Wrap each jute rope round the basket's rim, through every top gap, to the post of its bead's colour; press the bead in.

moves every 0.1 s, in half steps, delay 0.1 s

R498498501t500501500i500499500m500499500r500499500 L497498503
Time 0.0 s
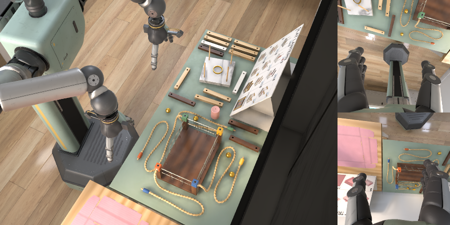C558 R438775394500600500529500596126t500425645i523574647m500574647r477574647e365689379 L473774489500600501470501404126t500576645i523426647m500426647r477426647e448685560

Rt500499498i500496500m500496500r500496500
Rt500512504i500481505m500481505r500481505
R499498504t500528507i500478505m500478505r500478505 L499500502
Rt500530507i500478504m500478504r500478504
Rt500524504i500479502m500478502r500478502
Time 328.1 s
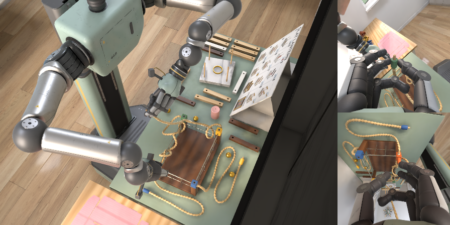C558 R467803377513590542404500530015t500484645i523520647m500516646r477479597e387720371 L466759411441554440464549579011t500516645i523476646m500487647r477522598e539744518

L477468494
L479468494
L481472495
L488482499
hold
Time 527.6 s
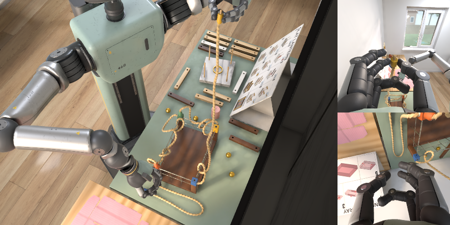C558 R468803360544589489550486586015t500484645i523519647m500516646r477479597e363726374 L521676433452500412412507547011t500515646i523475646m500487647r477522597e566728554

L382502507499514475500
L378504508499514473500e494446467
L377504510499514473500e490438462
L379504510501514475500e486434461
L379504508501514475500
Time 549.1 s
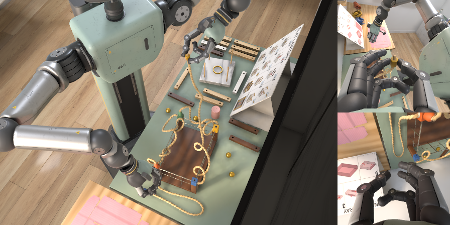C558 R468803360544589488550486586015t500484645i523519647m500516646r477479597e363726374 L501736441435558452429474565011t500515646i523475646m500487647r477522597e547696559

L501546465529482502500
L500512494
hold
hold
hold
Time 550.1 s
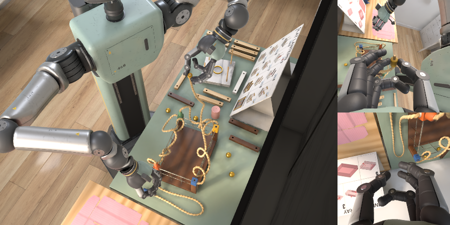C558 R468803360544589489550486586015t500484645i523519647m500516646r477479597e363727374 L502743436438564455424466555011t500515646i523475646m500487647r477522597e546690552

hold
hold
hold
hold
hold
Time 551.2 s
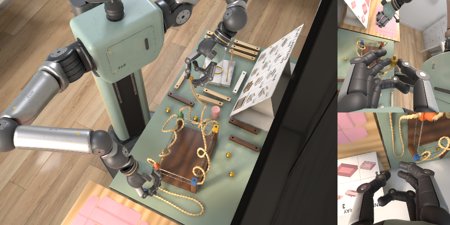C558 R468803360544589488550487586015t500484645i523519647m500516646r477479597e363727374 L503748434444570456418460541011t500515646i523475646m500487647r477522597e545688549

L508582455557444497500e520488389
L510584457557444497500e526502374
R501496504 L509580459555446496500e522514367
R501494511 L506568464546456498500e519524379
R503494518 L502558469539464500500e518534391
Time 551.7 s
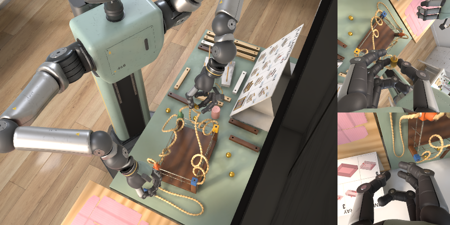C558 R468803360544589489550486586015t500484645i523519647m500516646r477479597e363726374 L506773421464591478414459469011t500515646i523475646m500487647r477522597e550686512

R505494520498500501500 L502552471535468501500e530558398
R506492522 L501544473531472502500e540584407
R508492523498500501500e517486498 L500536477524480504500e543600419
R508494523496500501500 L500530484517484505500e540614428
R508494525495500503500 L500522492513488504500e531602446
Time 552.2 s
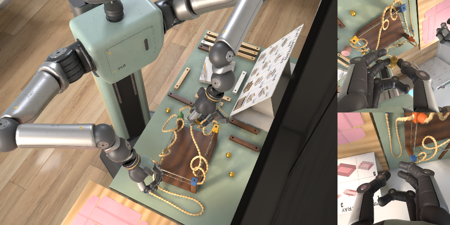C558 R470802365543589487550488586015t500484645i523519647m500516646r477479597e365724374 L506784414465593494425468443011t500515646i523475646m500487647r477522597e557702492

R508494525 L502510501508492502500e515564469
R506492522498500501500 L499500504
R502494515
hold
L499500502
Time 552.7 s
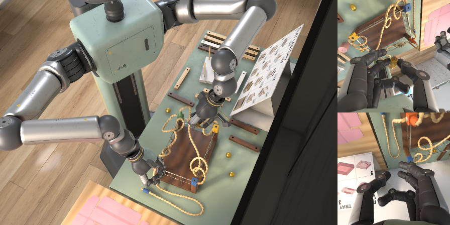C558 R471801369542589485550491586015t500484645i523519647m500516646r477479597e369722374 L506786414464593496428470438011t500515646i523475646m500487647r477522597e562717486

hold
hold
hold
R498496506 L498498506
hold
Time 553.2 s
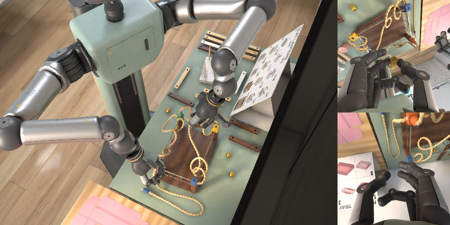C558 R471801369542590485550491586015t500484645i523519647m500516646r477479597e368722374 L506786414464593496428470438011t500515646i523475646m500487647r477522597e562717486

R501498504
hold
hold
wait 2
L499498504
L503498505499500502500
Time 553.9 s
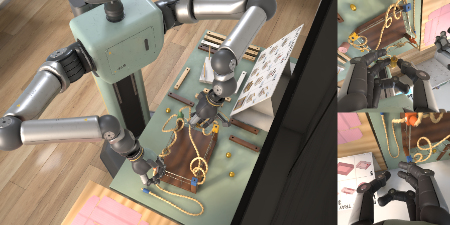C558 R471801370542590485550491586015t500484645i523519647m500516646r477479597e369722374 L506786414464593496428470438011t500515646i523475646m500487647r477522597e562717486

L511500507497498503500
L518502509496496505500
L525500513494496507500e515502535
L535500518493494511500e519500551
L537500523490492514500e522506564
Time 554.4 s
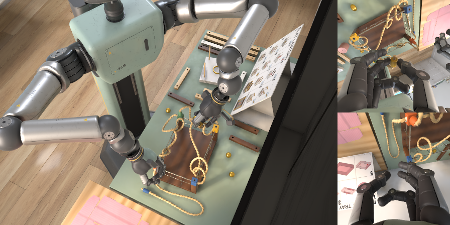C558 R471801369542590485550491586015t500484645i523519647m500516646r477479597e369722374 L510786415461592493430466437011t500515646i523475646m500487647r477522597e565718491

L540502528488492515500e523512575
L542502530487490517500e523516583
L540502534484488520500e519518590
L535502539482488522500e515526597
L528500541482490522500e510530598
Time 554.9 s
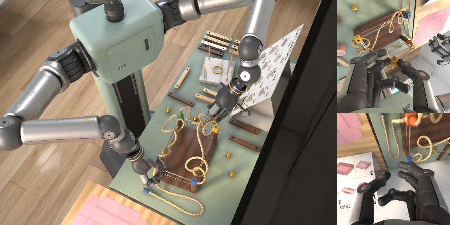C558 R471801370542590485550491586015t500484645i523519647m500516646r477479597e369722374 L521787422448583479443448436011t500515646i523475646m500487647r477522597e571721513

L522500541479490523500e503536596
L514498539477488525500e497538601
R498498501 L503496540477488525500e491542595
L491492539477490523500e486544588
L482488535475490522500e482548582
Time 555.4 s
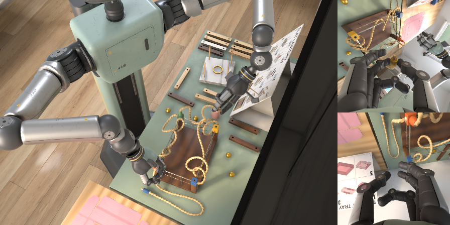C558 R471801370542590485550491586015t500484645i523519647m500516646r477479597e369722374 L526787432435564458464426444011t500515646i523475646m500487647r477522597e571731541

L476482529476492520500e480544571
L473476522478494519500
L470474517483494516500
L471476515486496513500
L476478512489498509500
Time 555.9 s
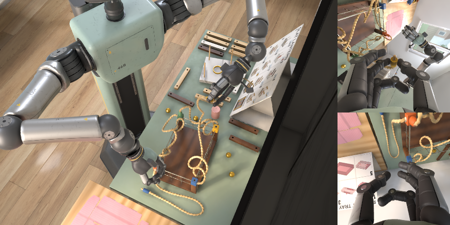C558 R471801370542590485550491586015t500484645i523519647m500516646r477479597e369722374 L520781438429541442483411459011t500515646i523475646m500487647r477522597e566743559

L483484508492498508500
L491490504
hold
hold
hold
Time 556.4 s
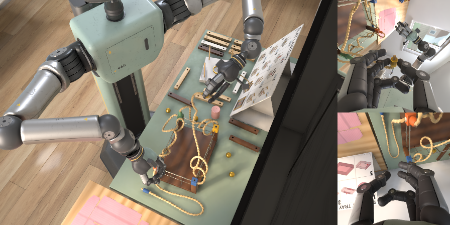C558 R471801370542590485550491586015t500484645i523519647m500516646r477479597e369722374 L516778440428533439488407464011t500515646i523475646m500487647r477522597e563748564

hold
hold
L496498501
hold
hold
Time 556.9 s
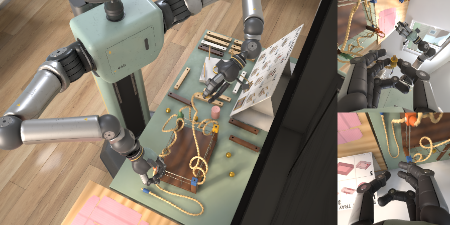C558 R471801370542590485550491586015t500484645i523519647m500516646r477479597e369722374 L516778440428533439488408464011t500515646i523475646m500487647r477522597e564748564

hold
hold
hold
hold
hold
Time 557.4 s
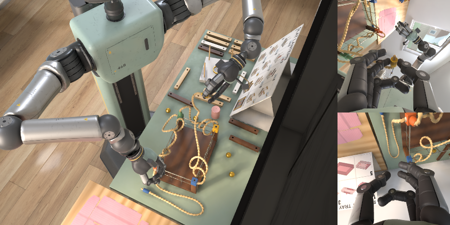C558 R471801370542590485550491586015t500484645i523519647m500516646r477479597e369722374 L516778440428533439488408464011t500515646i523475646m500487647r477522597e564748563

hold
hold
hold
hold
hold
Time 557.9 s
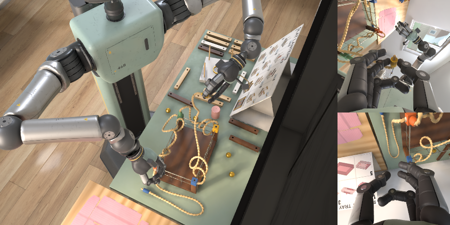C558 R471801370542590485550491586015t500484645i523519647m500516646r477479597e369722374 L516778439428533439488408464011t500515646i523475646m500487647r477522597e564748563

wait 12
L496498501
hold
hold
L496496501
hold
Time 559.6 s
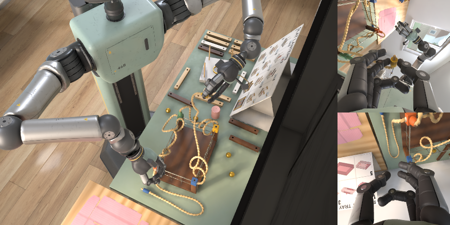C558 R471801370542590485550491586015t500484645i523519647m500516646r477479597e369722374 L516777439428533439488408464011t500515646i523475646m500487647r477522597e564748563

L494498498e504492493
L496498499e504494495
L499498502e501502496
L498498501e501498496
L494498500e504490493
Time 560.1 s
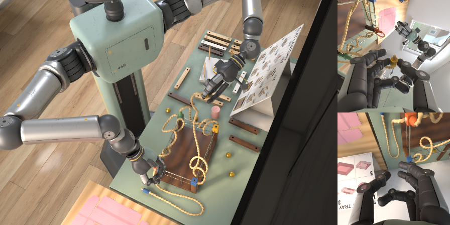C558 R471801370542590485550491586015t500484645i523519647m500516646r477479597e369722374 L515777439428533439488408464011t500515646i523475646m500487647r477522597e564747563

L492498500502502499500e503546488
Re502500501 L490498499e506552487
L490490499502504501500e508484488
Re503494497 L490490497e506472485
L490498497501502498500e505480489
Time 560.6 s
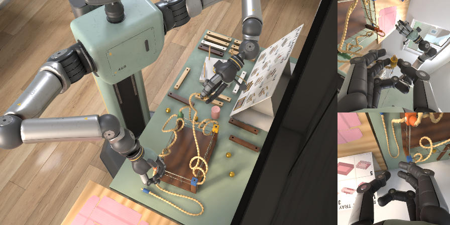C558 R472800370542590485550491586015t500484645i523519647m500516646r477479597e369721374 L514777439427534440488408463011t500515646i523475646m500487647r477522597e564747562

L490500497501502498500e505486491
Re502498499 L490498499500502500500e505554489
Re502500499 L492498500500502500500e505560489
Re502500499 L489500501502504501500e506558487
Re502500499 L490496497e507552483
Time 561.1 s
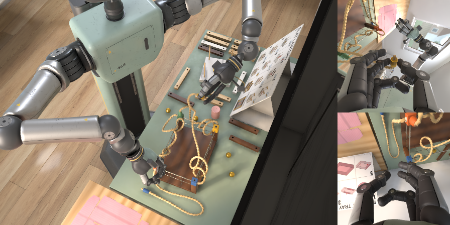C558 R471801370542590485550491586015t500484645i523519647m500516646r477479597e369721373 L512777438427534441487408463011t500515646i523475646m500487647r477522597e565745560

Re502500499 L490498497501504498500e507550483
Re502500499 L490500497502504499500e507550483
Re502500499 L492500498502504499500e506548485
Re502500499 L492498498e506548485
Re502500499 L492498500500504500500e506546487
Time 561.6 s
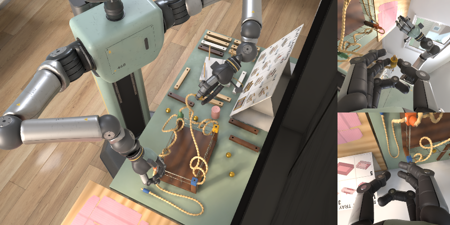C558 R471801370542590485550491586015t500484645i523519647m500516646r477479597e369721374 L510777438425534443486408463011t500515646i523475646m500487647r477522597e566744558

Re502500499 L492500500e506544487
L494500500502504499500e504484487
L494500500502504499500e504466487
Le499430481
L498498501e492386475
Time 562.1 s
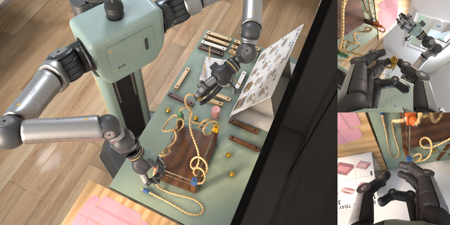C558 R471801370542590485550491586015t500484645i523519647m500516646r477479597e369721374 L508778437424535446484408463011t500515646i523475646m500487647r477522597e567741556

L499500502500500500500
L503502505
hold
L497502503500502500500
hold
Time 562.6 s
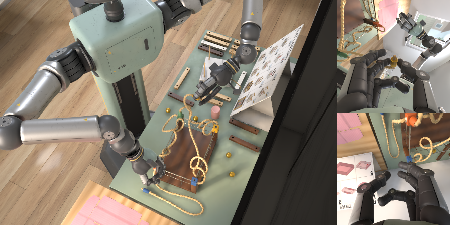C558 R471801370542590485550491586015t500484645i523519647m500516646r477479597e369722374 L508778437423535446485408463011t500515646i523475646m500487647r477522597e566727552

hold
hold
L497498503
hold
hold
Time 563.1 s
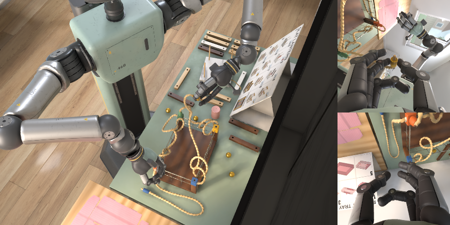C558 R471801370542590485550491586015t500484645i523519647m500516646r477479597e369722374 L508778437423535447484408463011t500515646i523475646m500487647r477522597e566727552

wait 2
L499500502
L505500504501498498500
L511498505501496498500
L517496507501494498500
L521498508501492498500
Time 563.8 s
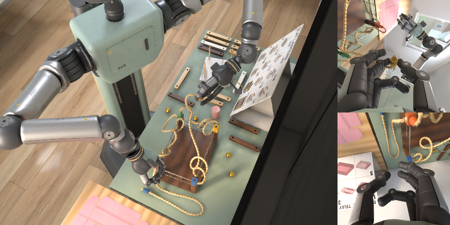C558 R471801370542590485550491586015t500484645i523519647m500516646r477479597e369722374 L510778438424536445484409462011t500515646i523475646m500487647r477522597e566728554

L523498508501492498500
L523498508501492498500
L521496508500492500500
L515496506502494501500
L511498507502496501500e499556512
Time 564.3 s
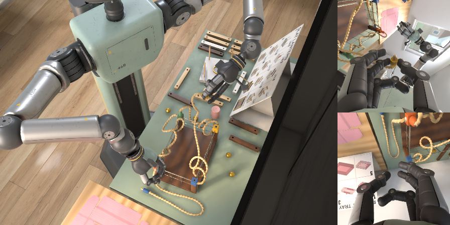C558 R471801370542590485550491586015t500484645i523519647m500516646r477479597e369722374 L516778439429536440486409461011t500515646i523475646m500487647r477522597e564738561

Re503500497 L505500505501498502500e498572508
L497498503e501570498
L489498503500504500500e504560487
L481500501502506501500e503562480
L478496498502508501500e505556472
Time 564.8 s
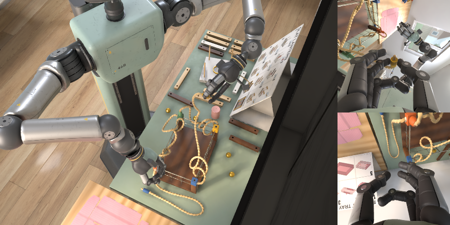C558 R471801370542590485550491586015t500484645i523519647m500516646r477479597e369722374 L516778439428536441488409460011t500515646i523475646m500487647r477522597e564754562

L474496497500510500500e507552467
L474496497501510498500e508546463
L474496497501510498500
L475496499501510498500
L479496500501508498500
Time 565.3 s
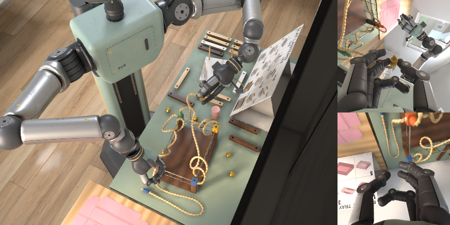C558 R471801370542590485550491586015t500484645i523519647m500516646r477479597e369722374 L509777438423537448483410461011t500515646i523475646m500487647r477522597e566767552

L484496500501506498500
L489498501501504498500
hold
hold
hold
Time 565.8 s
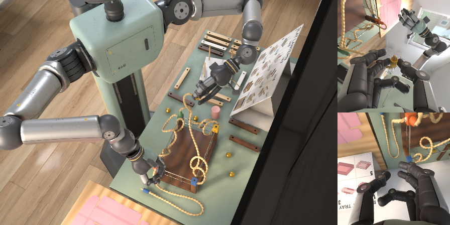C558 R471801370542590485550491586015t500484645i523519647m500516646r477479597e369722374 L507777438422538451481410461011t500515646i523475646m500487647r477522597e567769549

hold
L497508481514500495500
L496516462529498491500
L494520453534500489500
L494522453537500487500e517494378
L491520456535498487500e513476385
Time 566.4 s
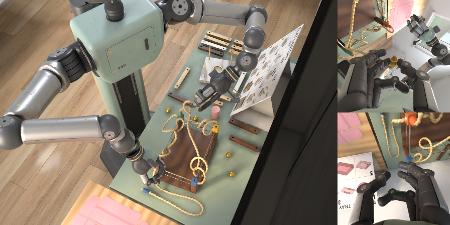C558 R472801370542590485550491586015t500484645i523519647m500516646r477479597e369722374 L507782430424551460476421444011t500515646i523475646m500487647r477522597e570773531

L493518457535498487500e508462394
L493520457534498489500e503454399
L495518459532500490500e496454408
L497512474519500493500
hold
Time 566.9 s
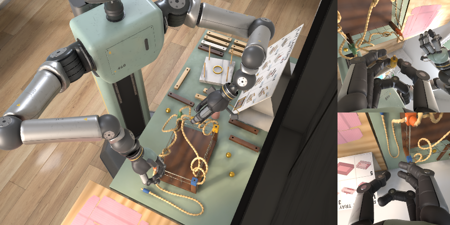C558 R471801369542590485550491586015t500484645i523519647m500516646r477479597e369722374 L505788418431569478469445422011t500515646i523475646m500487647r477522597e571762501

L499498504501498498500
hold
hold
hold
hold
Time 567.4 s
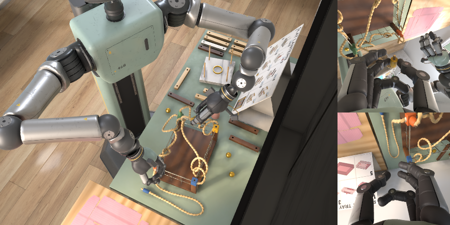C558 R471801370542590485550491586015t500484645i523519647m500516646r477479597e369722374 L505788418432570478469446422011t500515646i523475646m500487647r477522597e571762501

hold
R500498506 L498502499502502499500
R505494520498500501500 L497518482514502495500e494474455
R510490532495500503500 L494536463529502491500e483450425
R513490537495500503500 L494542453536502489500e472434407
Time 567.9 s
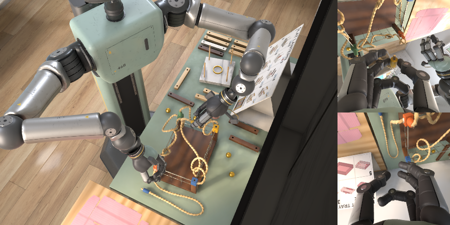C558 R472800372541590484550492586015t500484645i523519647m500516646r477479597e370721374 L505791416433573484467452418011t500515646i523475646m500487647r477522597e571760497

R512490539495500503500 L495544451537502487500e462428396
R511488542495500503500 L494546453537500487500e450426397
R511488542495500503500 L494546455537500487500e434426393
R513488543495500503500 L494546455535502487500e410432384
R512490539495500503500 L495544457533502486500e393442385
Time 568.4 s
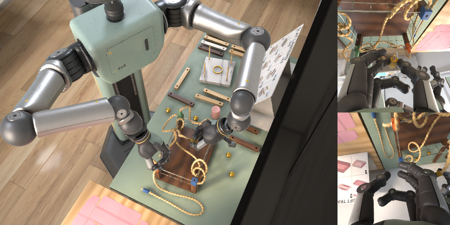C558 R476797384538590479550498586015t500484645i523519647m500516646r477479597e382714374 L504805402442580515462490408011t500515646i523475646m500487647r477522597e554738464

R506494524 L499526473520500489500e423466427
hold
hold
hold
hold
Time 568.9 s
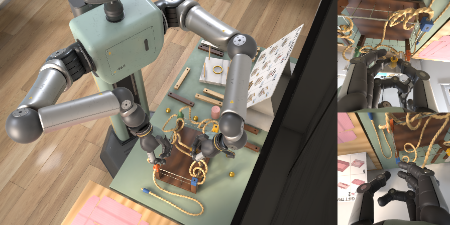C558 R477797386538590478550500586015t500484645i523519647m500516646r477479597e385712375 L504808398446581522462500408011t500515646i523475646m500487647r477522597e545733456

hold
R500500500
hold
hold
hold
